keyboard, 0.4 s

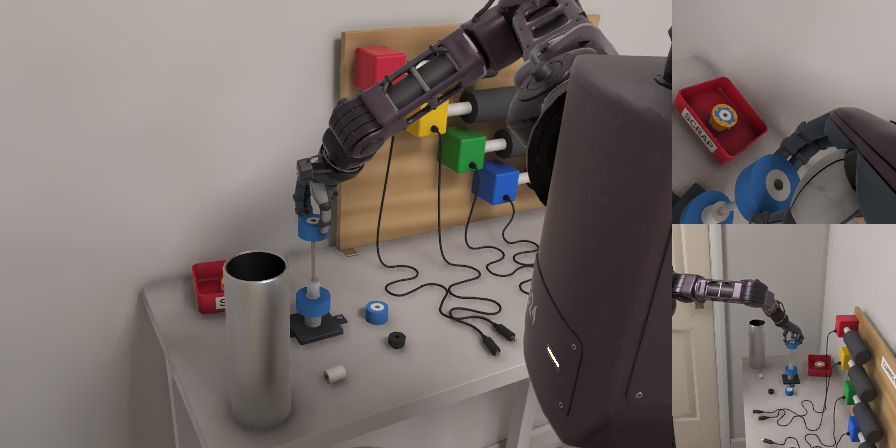R -24 445 903, 0 100 0, -50 0 87, 40, tips 13 12 104, 20 65 105, 5 64 105, -9 35 47, -18 35 43. Base. Camera 642, 1 45 90, 100 -2 0

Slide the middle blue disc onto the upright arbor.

> f26 x15
